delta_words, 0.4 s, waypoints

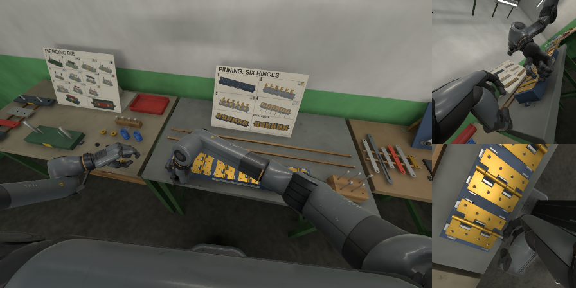R -184 619 309, -79 57 21, 49 81 -33, 5, tips 17 31 107, 25 62 109, 6 44 75, -13 40 66. L -328 581 351, 55 77 32, -67 64 -38, 15, tips 17 -24 108, 26 -68 109, 6 -44 75, -13 -40 67. Base. Head 6 54. Camera 676, 0 81 59, 100 0 0

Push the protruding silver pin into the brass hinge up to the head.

R right 9 up 1 tipaway 0 open 2t500498500i500501499m500500500r500500500 L away 1 open 1t500501501i500500500m500500500r500500500 B500500500 E501500
